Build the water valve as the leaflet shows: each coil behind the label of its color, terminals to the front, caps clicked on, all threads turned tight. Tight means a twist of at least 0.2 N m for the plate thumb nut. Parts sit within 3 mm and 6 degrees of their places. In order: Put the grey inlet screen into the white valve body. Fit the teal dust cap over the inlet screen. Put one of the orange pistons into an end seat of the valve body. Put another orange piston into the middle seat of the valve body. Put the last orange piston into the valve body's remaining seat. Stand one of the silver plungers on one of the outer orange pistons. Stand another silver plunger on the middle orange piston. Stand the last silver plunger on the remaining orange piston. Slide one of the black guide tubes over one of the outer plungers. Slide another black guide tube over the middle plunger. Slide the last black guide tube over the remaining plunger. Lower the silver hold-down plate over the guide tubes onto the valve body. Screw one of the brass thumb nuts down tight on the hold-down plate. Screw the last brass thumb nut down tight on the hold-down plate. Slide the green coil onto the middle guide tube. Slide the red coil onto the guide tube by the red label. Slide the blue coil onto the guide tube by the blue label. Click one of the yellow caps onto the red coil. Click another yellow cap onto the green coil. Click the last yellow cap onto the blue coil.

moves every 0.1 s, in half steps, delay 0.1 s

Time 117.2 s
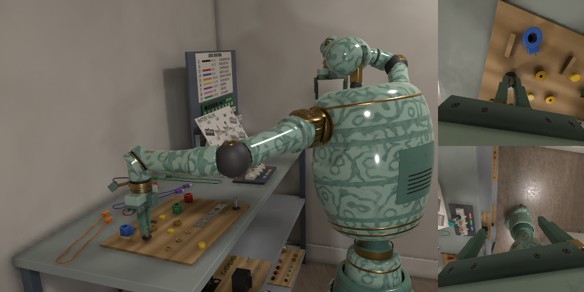C514 R625558664500600499600500493110e693526659 L441627509499600500538500593013e507568479

L549454571
L562466593
L568480601e489492510
L572488604e483496519
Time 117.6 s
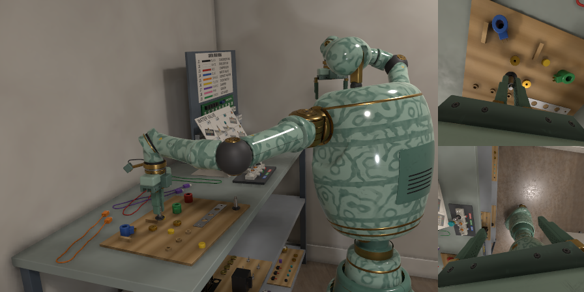C514 R625558664500600499600500493110e693526659 L451619525499600499538501593013e507566478

L571488606e477494525
L571486608e471490536
L571486608501500496500e464488545
L571488606
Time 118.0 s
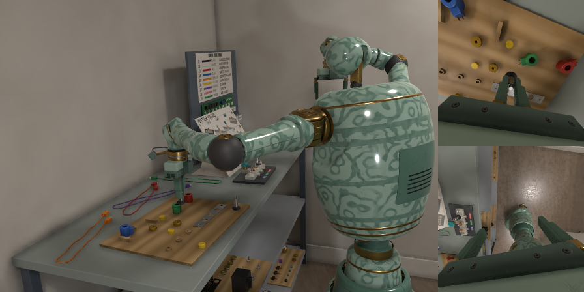C514 R625558664500600499600500493110e693526659 L466616548499600499538501593013e503564483

L571488606
L573486606
L571486606
L571488606
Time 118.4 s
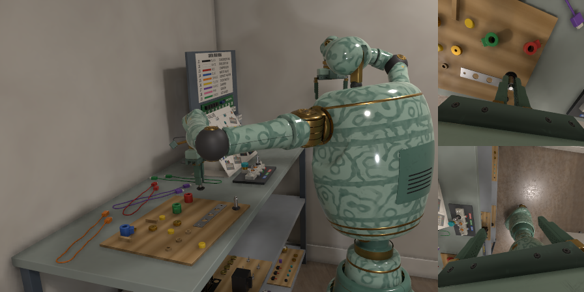C514 R625558664500600499600500493110e693526659 L482614571499600499537501593013e494561497

L571488606
L571486606
L571486606
L571486606e493472614
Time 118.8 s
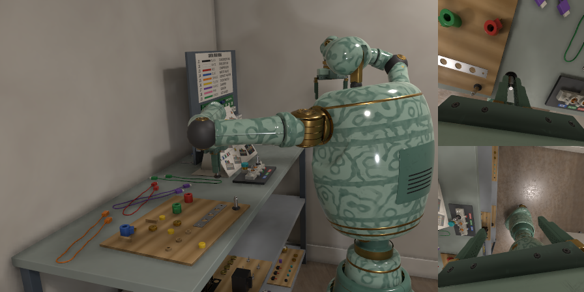C514 R625558664500600499600500493110e693526659 L497611593499600499537501593013e487558519

L572486604e503474616
L572484604e513478616
L571486606502500499500
L571486606
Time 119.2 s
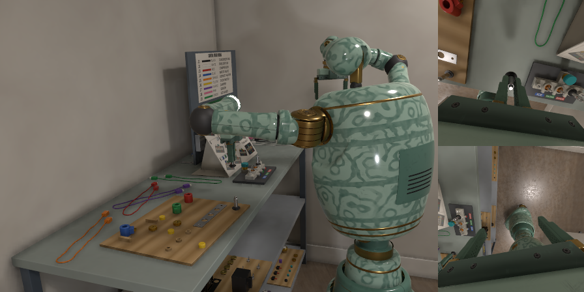C514 R625558664500600499600500493110e693526659 L512608616499600499537501593013e488553545

L571488606
L569486605
L568490603
L563504596
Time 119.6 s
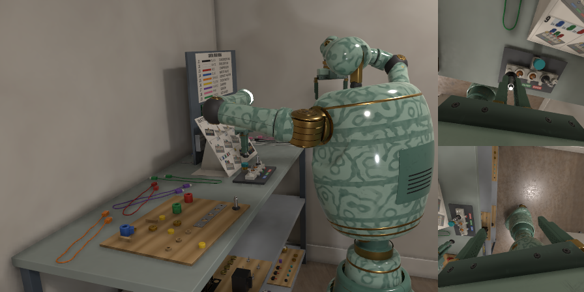C514 R625558664500600499600500493110e693526659 L527606639500600499537501593013e497549570

L554520581
L531538549
L510546517
L500538502
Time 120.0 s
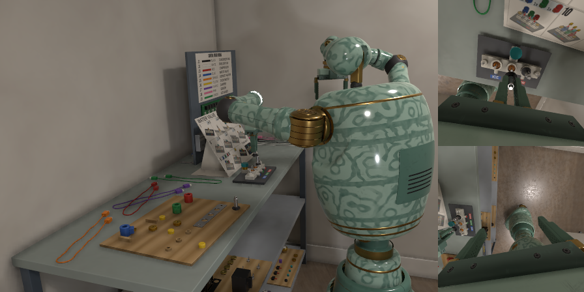C514 R625558664500600499600500493110e693526659 L537611653499600499537501593013e509552586

L498522500
L500510500500500500500
hold
hold
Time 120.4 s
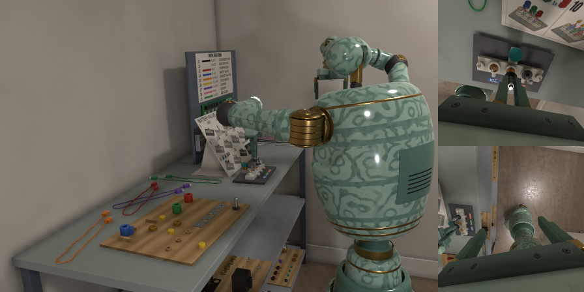C514 R625558664500600499600500493110e693526659 L537616653500600500537500593013e509555586

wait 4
L500500498
L500502498
L500506498
L500508500
L500510500
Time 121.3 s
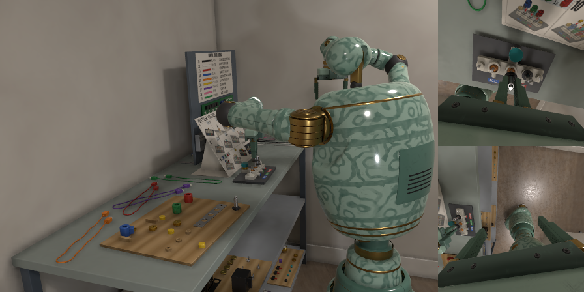C514 R625558664500600499600500493110e693526659 L537617653500600500537500593013e509556586

L500510498
L500508498
L500508500
L500508500
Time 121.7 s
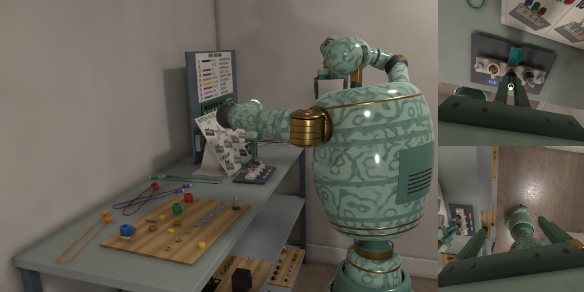C514 R625558664500600499600500493110e693526659 L537619653500600500537500593013e509557587

L500508498
L500508498
L500510500
L502510500
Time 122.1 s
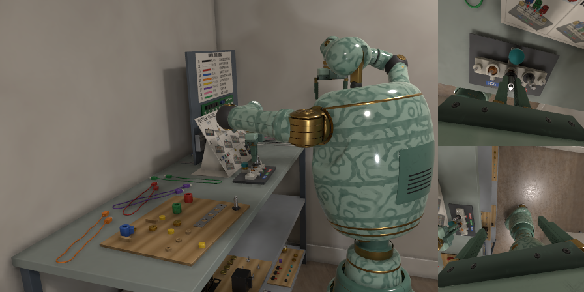C514 R625558664500600499600500493110e693526659 L537621653500600500537500593013e509558587

L502508499
L500506498
L499506498
hold
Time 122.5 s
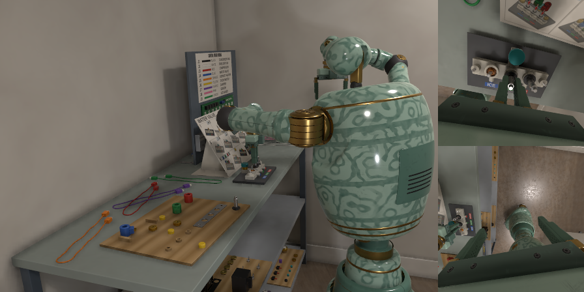C514 R625558664500600499600500493110e693526659 L537623653500600500537500593013e509559587

hold
L502502499500500500510
L502500499
hold
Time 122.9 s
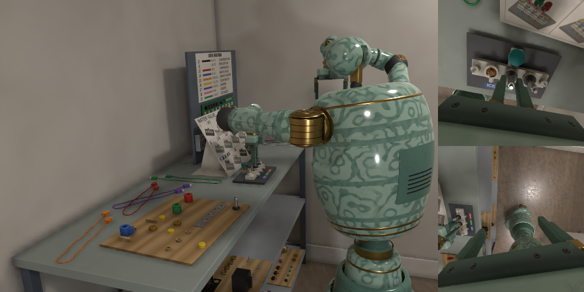C514 R625558664500600499600500493110e693526659 L537624653500600500537500593023e509560587

hold
L500498500
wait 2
L500480498
L499458494
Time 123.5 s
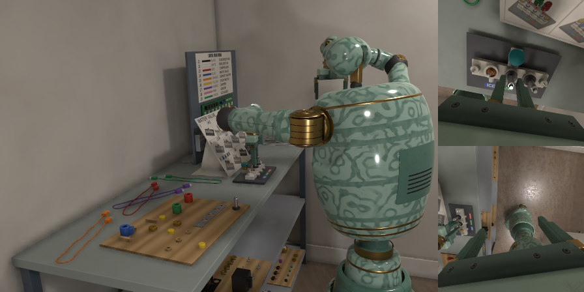C514 R625558664500600499600500493110e693526659 L537623653500600500537500593023e509560587

L494442476
L487440454498500500505
L478460429
L473486409
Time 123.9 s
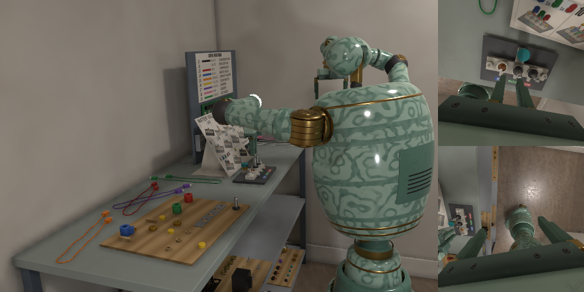C514 R625558664500600499600500493110e693526659 L535611646500600500537500593028e506553582

L471500400500500500500
L469504400e451508412
L469504400
L469506398
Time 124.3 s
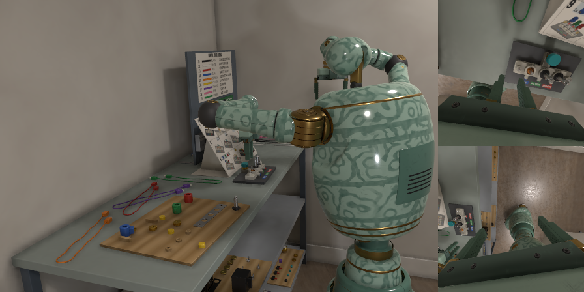C514 R625558664500600499600500493110e693526659 L528611625500600501537499593028e494551564

L471504398
L471504398
L469506398
L469506400
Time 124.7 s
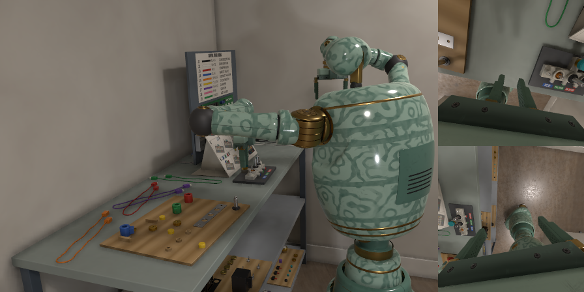C514 R625558664499600499600500493110e693526659 L521612604500600501537499593028e487553542

L469504400
L469504398498500501500
L469506398
L469506400
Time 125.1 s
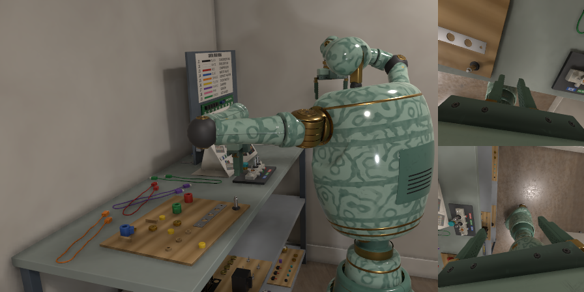C514 R625558664500600499600500493110e693526659 L514613582500600501537499593028e488557517

L466506401
L462506400
L462506400
L465504399
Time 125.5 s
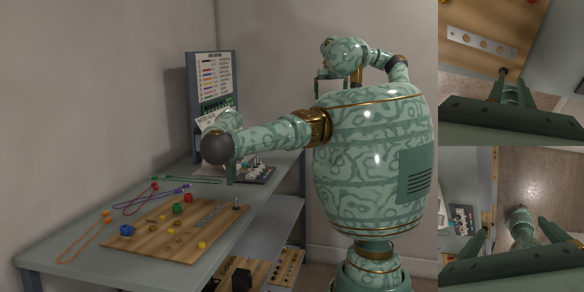C514 R625558664500600499600500493110e693526659 L507614561500600501537499593028e497563491

L469504398e581530411
L473504399e587536422
L475506397498500501500
L477506398
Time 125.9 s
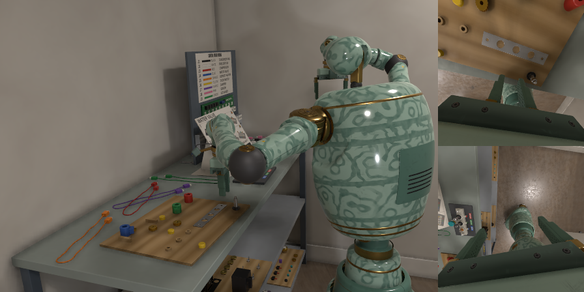C514 R625558664500600499600500493110e693526659 L501615542500600501537499593028e515569471

L480508411e578524457
L482510430e558526475
L487516454
L492520473
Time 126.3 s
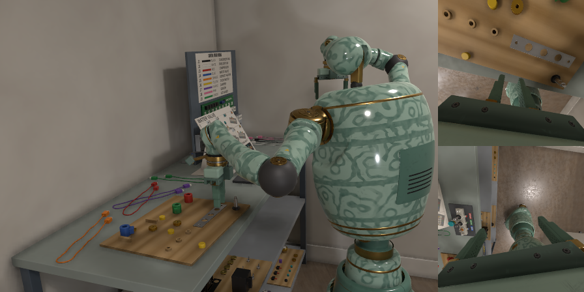C514 R625558664500600499600500493110e693526659 L496617522500600501538499593028e532575462

L497514487
hold
hold
hold
hold
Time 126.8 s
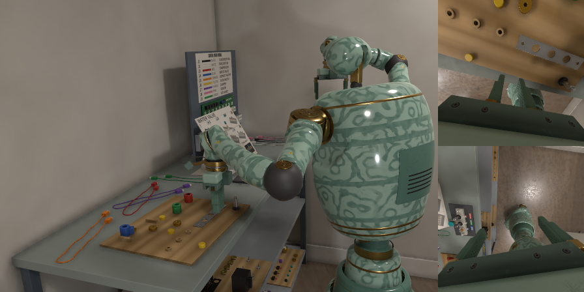C514 R625558664500600499600500493110e693526659 L496620520500600500537500593028e535578461

B504495500
B510487500
B516478499
B521471499
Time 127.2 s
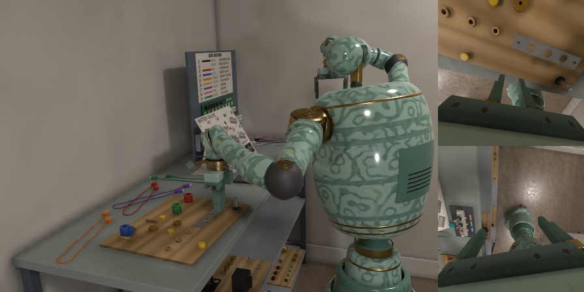C514 R627558668500600499600500493110e694526662 L497620524500600500538500593028e536578464

B525466499
B527463499
B528462500
B527464500
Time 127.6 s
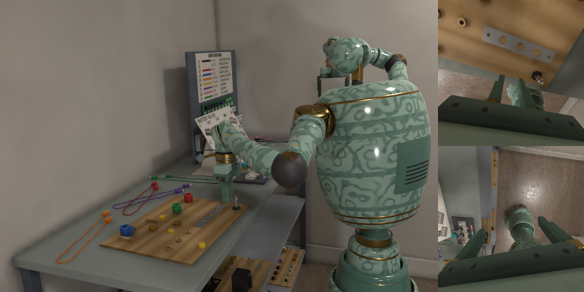C514 R634558685500600499600500493110e701526679 L504620542500600500538500593028e543578480

B523469499
L499500498 B518476499
B511484500
B505493500
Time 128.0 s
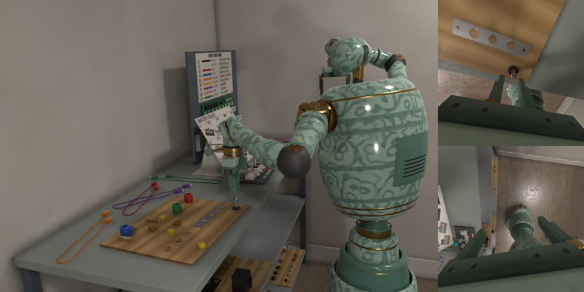C514 R641558700499600499600500493110e708526694 L510619557500600500538500593028e549577496

hold
hold
hold
hold
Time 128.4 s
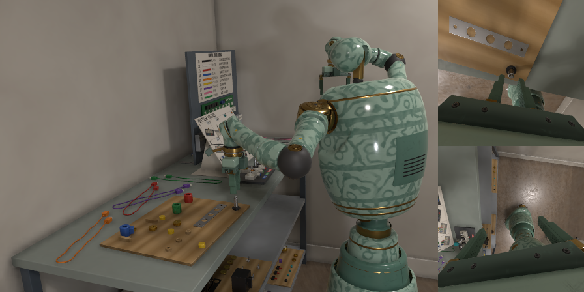C514 R641558701500600499600500493110e708526696 L510620557500600500538500593028e550577498

hold
hold
L500518500
L500534500
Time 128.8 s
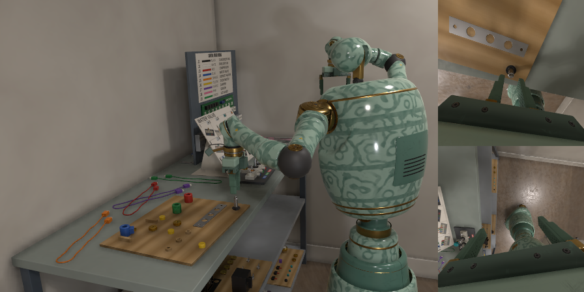C514 R641558701500600499600500493110e708526696 L510620557500600500538500593028e550578498

L498540500500498500500e507530506
L498538500e509532504
L500528500
L502516499
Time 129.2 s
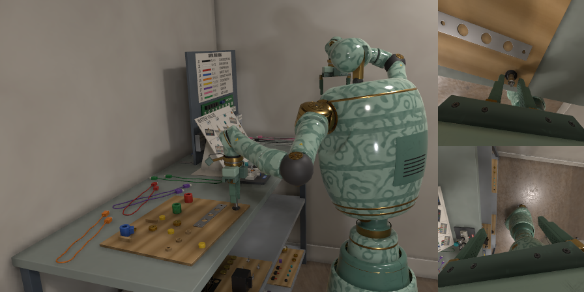C514 R641558701500600499600500493110e708526696 L510629558500600500537500593028e551583499

L500508498
L500502500
hold
L500498500500500500472
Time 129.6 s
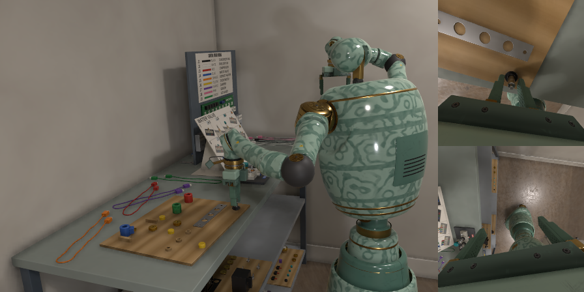C514 R641558701500600499600500493110e708526696 L510630557500600500537500593028e552584499

hold
L500500500
hold
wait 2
L502482500
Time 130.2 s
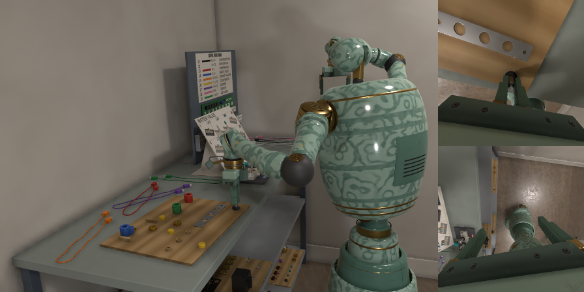C514 R641558701500600499600500493110e708526696 L510630558500600500537500593013e552584499

L502462507e488480497
L511460540
L520470577
L525474594e413460537
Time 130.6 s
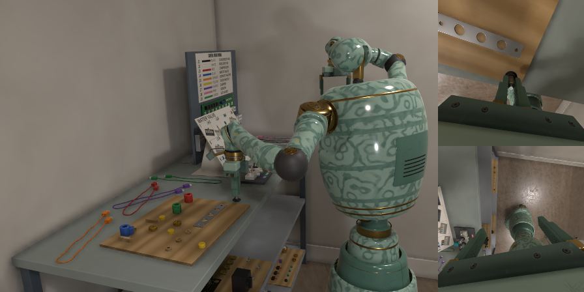C514 R641558700500600499600500493110e708526696 L512623563500600500537501593013e547580500

L526474599e407466554
L526474597e409466562
L526472597e410462575
L526470599
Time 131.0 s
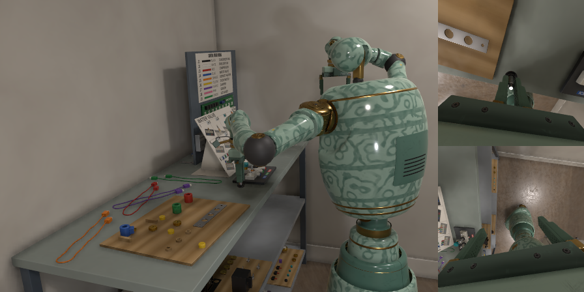C514 R641558701500600499600500493110e708526696 L517618584500600499537501593013e527571511

L527472599502502499500
L527470599
L526470597
L526470599
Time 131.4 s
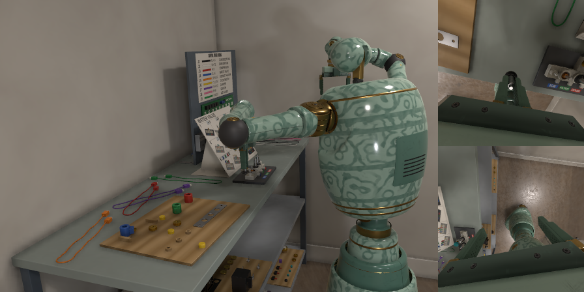C514 R641558701500600499600500493110e708526696 L523612606500600499538501593013e510562532

L526470599
L526472599e478458610
L526476597e489460606
L524496596e497474606
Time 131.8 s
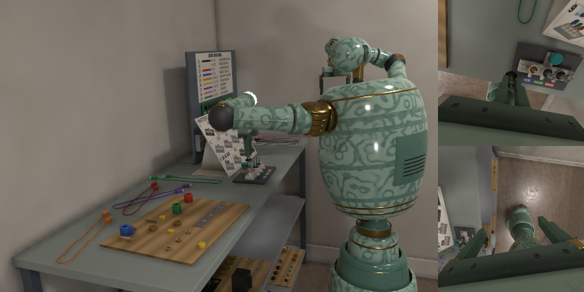C514 R641558701500600499600500493110e708526696 L529606627500600499538501593013e503553557

L522518590
L513536557
L505542522
L500534502
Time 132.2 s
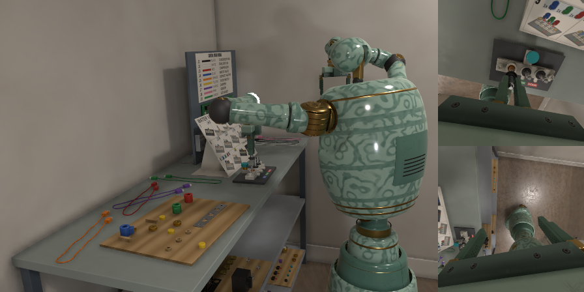C514 R641558701500600499600500493110e708526696 L533611642500600499538501593013e502551577

L499522498
L498512500
hold
hold
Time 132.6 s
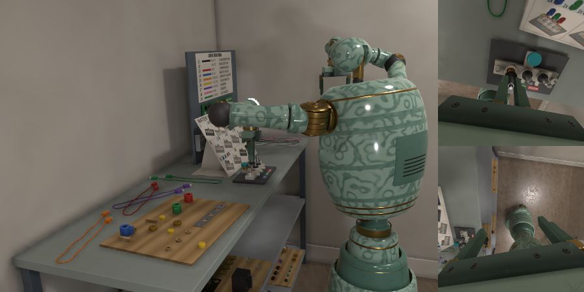C514 R641558701500600499600500493110e708526696 L533616642500600500538500593013e502554577

hold
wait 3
L502500499
L502502499
L502506499
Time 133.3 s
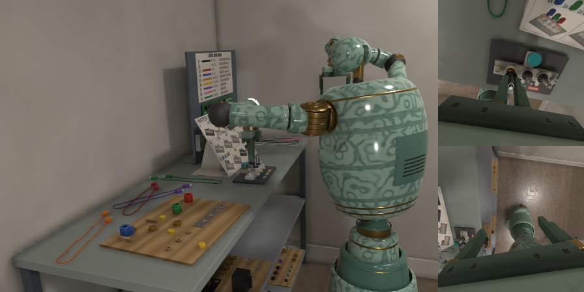C514 R641558701500600499600500493110e708526696 L533616642500600500538500593013e502554577

L500508498
L500510498
L500510498
L502508500
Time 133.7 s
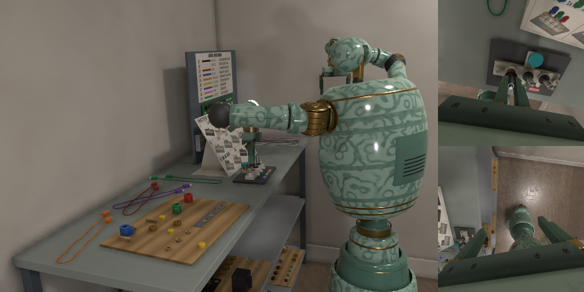C514 R641558701500600499600500493110e708526696 L533618642500600500538500593013e502554577

L502508500
L500510500
L500510498
L500508498
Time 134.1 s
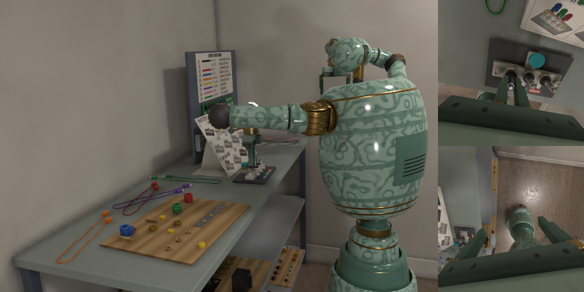C514 R641558701500600499600500493110e708526696 L533620642500600500538500593013e502556578

L500508500
L500508500
L500510500
L500508500
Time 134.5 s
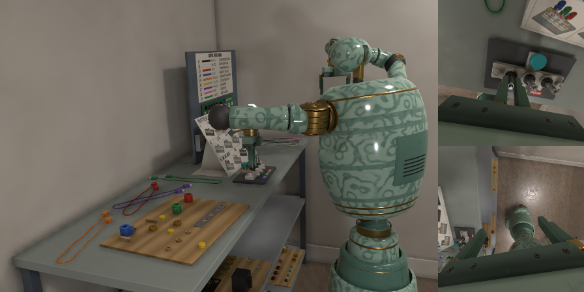C514 R641558701500600499600500493110e708526696 L533622642500600500538500593013e502557578

L500506498
hold
hold
hold
L502498500500500500510
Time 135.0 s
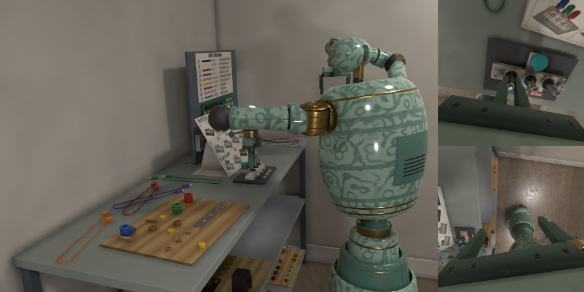C514 R641558701500600499600500493110e708526696 L533624642500600500538500593013e502557578

hold
hold
hold
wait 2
L500480498
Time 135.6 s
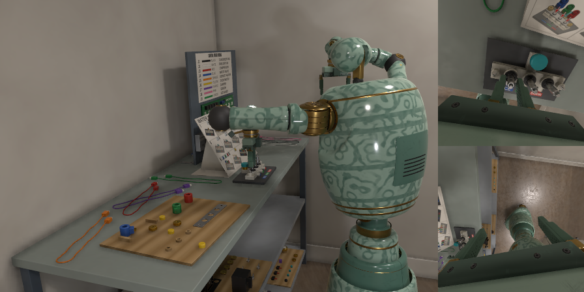C514 R641558701500600499600500493110e708526696 L533623642500600500538500593023e502557578

L499458494500502500500
L489442477500512500500
L480440454500526500525
L468462428500538500500
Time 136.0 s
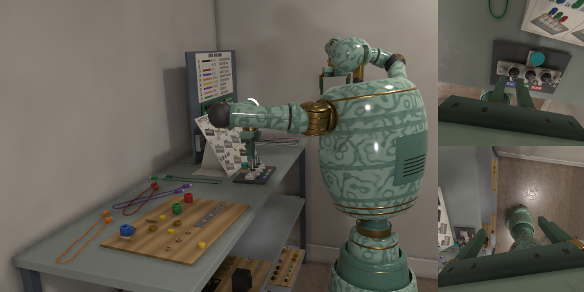C514 R641558701500600499600500493110e708526696 L531614639500600500544500590023e502554575

L458490410500544500500
L454506402500546502500
L454512402498548501500
L456514403498548501500
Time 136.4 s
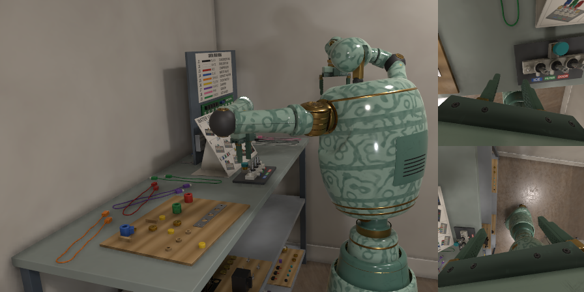C514 R641558701500600499600500493110e708526696 L522612620500600501570499571048e503557553

L456514401500548502500
L454514400500548502500
L454516400498548501500
L454514402498548501500e559528416
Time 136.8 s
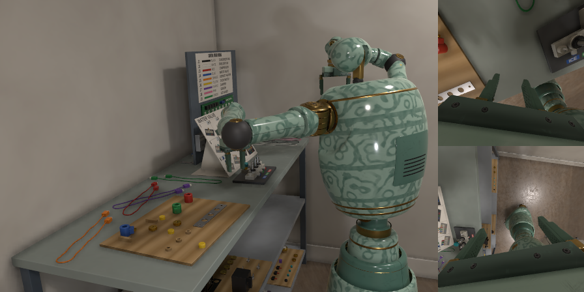C514 R641558701500600499600500493110e708526696 L513615599500600501591499541048e512562529

L454514402498546501500e563532425
L456514401498546501500e565532434
Re500500502 L455514398497548503500e565534444
L454514400497548503500e563538453
